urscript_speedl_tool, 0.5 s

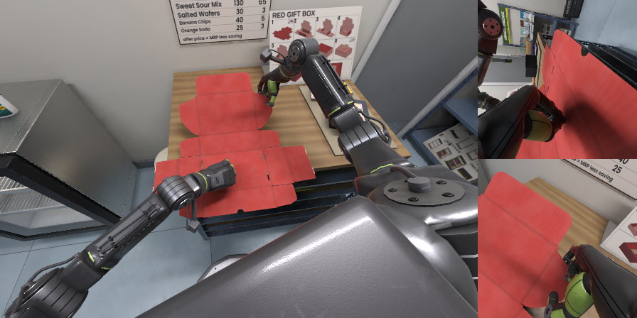R 92 472 577, -20 93 -30, -32 23 92, 29, tips 16 17 106, 15 80 109, 6 43 74, -10 40 66, -22 39 60. L -52 561 320, -6 74 67, -99 5 -15, 0, tips 13 -47 122, 21 -48 125, 4 -49 125, -12 -51 122, -28 -53 110. Base. Head -26 56. Camera 1431, 0 83 56, 100 0 0

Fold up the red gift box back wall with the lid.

speedl(in_tool([0.052, -0.189, -0.073, -0.10, 0.39, -0.35]), a=5) # right
rq_move(187) # right
set_thumb([0.000, 0.000, 0.000]) # right
set_index([0.001, -0.008, -0.004]) # right
set_middle([0.000, 0.001, 0.002]) # right
set_ring([0.000, 0.000, 0.000]) # right
set_little([0.000, 0.000, 0.000]) # right
speedl(in_tool([0.000, 0.000, 0.000, 0.00, 0.00, 0.00]), a=5) # left
rq_move(255) # left
set_thumb([0.000, 0.000, 0.000]) # left
set_index([0.000, 0.000, 0.000]) # left
set_middle([0.000, 0.000, 0.000]) # left
set_ring([0.000, 0.000, 0.000]) # left
set_little([0.000, 0.000, 0.000]) # left
set_base([0.000, 0.000, 0.000])
set_head([0.00, 0.00])
